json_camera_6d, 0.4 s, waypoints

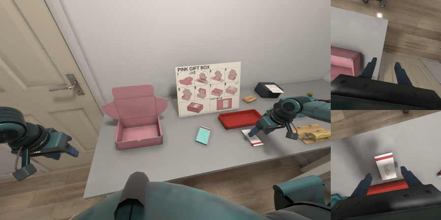R 466 115 599, -5 63 77, -98 11 -15, 80. L -347 157 420, -2 60 80, -99 11 -11, 50. Base. Head -11 43. Camera 554, 0 -73 -68
{"right": {"position": [0.466, 0.115, 0.599], "rotation": [0.177, 0.767, -0.617, -0.983, 0.108, -0.147], "gripper": 0.080}, "left": {"position": [-0.347, 0.157, 0.420], "rotation": [0.158, 0.791, -0.591, -0.987, 0.113, -0.112], "gripper": 0.050}, "base": [0.000, 0.000, 0.000], "head": [-0.199, 0.752]}

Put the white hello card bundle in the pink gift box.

{"right": {"position": [0.466, 0.144, 0.636], "rotation": [0.170, 0.774, -0.610, -0.984, 0.103, -0.144], "gripper": 0.080}, "left": {"position": [-0.347, 0.157, 0.420], "rotation": [0.158, 0.791, -0.591, -0.987, 0.113, -0.112], "gripper": 0.050}, "base": [0.000, 0.000, 0.000], "head": [-0.199, 0.752]}
